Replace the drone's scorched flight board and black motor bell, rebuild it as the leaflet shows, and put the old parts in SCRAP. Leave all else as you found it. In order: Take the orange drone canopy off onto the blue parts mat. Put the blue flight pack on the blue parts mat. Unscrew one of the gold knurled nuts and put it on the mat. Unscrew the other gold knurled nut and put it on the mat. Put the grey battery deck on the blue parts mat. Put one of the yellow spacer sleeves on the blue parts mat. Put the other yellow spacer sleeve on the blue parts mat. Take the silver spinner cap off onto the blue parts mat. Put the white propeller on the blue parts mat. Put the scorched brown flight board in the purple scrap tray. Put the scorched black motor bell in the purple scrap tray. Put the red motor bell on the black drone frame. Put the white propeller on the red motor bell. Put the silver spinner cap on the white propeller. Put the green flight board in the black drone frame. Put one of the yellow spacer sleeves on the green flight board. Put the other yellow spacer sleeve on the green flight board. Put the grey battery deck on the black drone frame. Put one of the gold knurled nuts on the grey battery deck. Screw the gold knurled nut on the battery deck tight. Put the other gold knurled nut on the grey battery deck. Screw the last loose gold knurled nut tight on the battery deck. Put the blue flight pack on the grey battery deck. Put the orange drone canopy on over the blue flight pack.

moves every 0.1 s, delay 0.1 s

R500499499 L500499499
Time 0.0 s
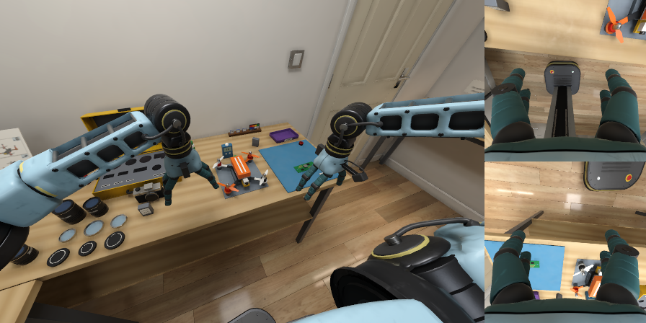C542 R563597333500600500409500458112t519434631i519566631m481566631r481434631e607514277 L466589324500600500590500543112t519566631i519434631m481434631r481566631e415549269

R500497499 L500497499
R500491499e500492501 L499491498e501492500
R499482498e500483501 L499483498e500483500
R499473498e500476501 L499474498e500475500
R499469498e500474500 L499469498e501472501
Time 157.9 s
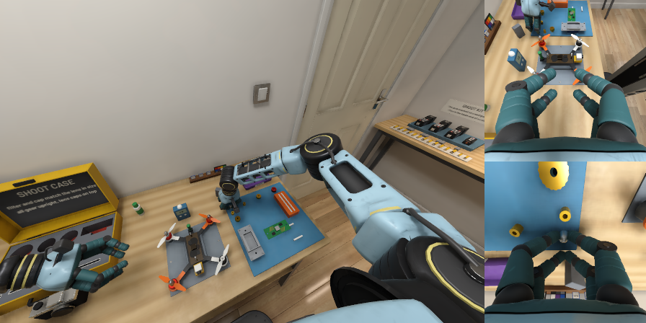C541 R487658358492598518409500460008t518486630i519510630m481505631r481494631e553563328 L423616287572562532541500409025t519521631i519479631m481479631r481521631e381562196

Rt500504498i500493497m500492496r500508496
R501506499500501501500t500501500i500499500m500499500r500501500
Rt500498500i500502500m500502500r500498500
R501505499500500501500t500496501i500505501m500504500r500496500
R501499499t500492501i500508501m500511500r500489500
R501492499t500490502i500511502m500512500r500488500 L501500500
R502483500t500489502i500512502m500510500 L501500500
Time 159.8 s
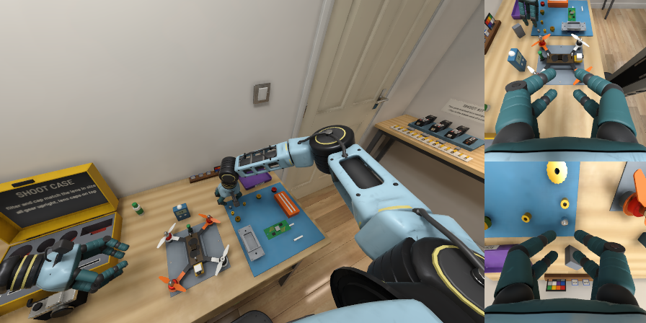C542 R488647357491598518408499460025t518480631i519521631m481520631r481480631e557558328 L423616286572562532541500409025t519521631i519479631m481479631r481521631e381562195

R502499498
hold
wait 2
Rt500499501i500501501m500502501r500498501
Rt500488503i500511503m500512503r500488503
Rt500472504i500528504m500528504r500472504
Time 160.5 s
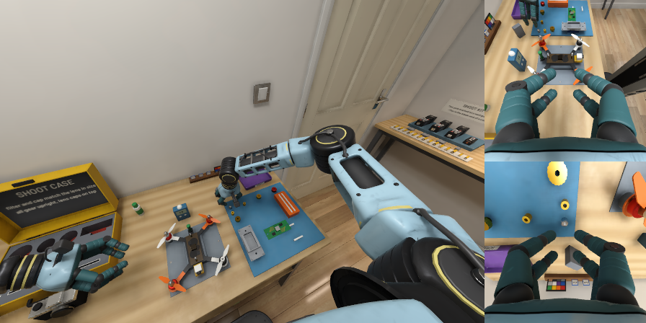C542 R488647357491598518408500460026t518479632i519521631m481521632r481479632e558558328 L423616286572562532541500409025t519521631i519479631m481479631r481521631e381562195

Rt500461500i500539500m500539500r500461500
Rt500466497i500536497m500536497r500464497
hold
hold
hold
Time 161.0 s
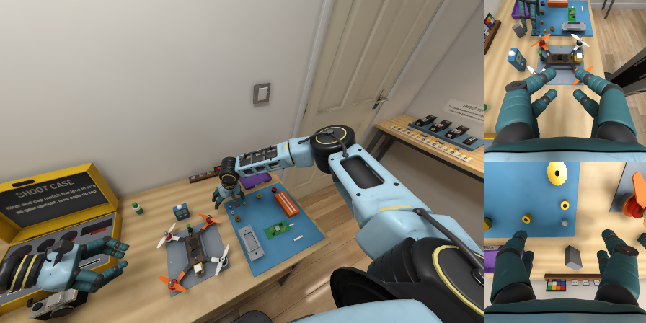C542 R488647357491598518408499460111t518435632i519563632m481563632r481437632e558558328 L423616286572562532541500409025t519521631i519479631m481479631r481521631e381562195

hold
R501491498t500510500i500489500m500490500r500510500
R501482495500502500500t500512500i500488500m500489500r500512500
R501477484499505499500i500488500m500489500
R500479471498510499500t500509499i500489499m500490499r500510499
R499487456496515499500t500510499i500489498m500490499r500510499
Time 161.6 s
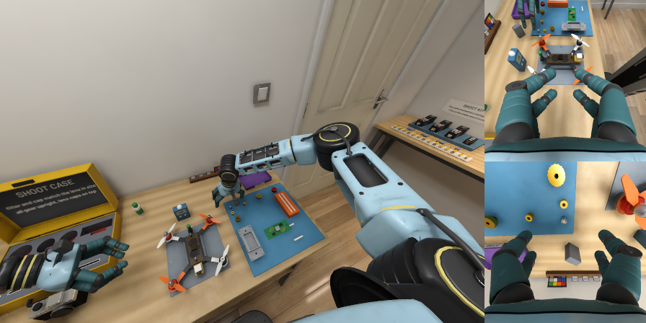C542 R488643355492598518408500462093t518445632i519555631m481556632r481445632e559555327 L423616286572562532541500409025t519521631i519479631m481479631r481521631e381562195

R499495445495519499500t500510496i500489493m500490497r500511496e495495501
R499500439493523498500t500511489i500486487m500489490r500512489e490498501
R499502437492525498500t500517482i500483483m500485485r500517483e488501501
R498503436492527499500t500515484i500486485m500484483r500515484e488504501
R499503436492527500500t500511488i500490489m500487486r500512487
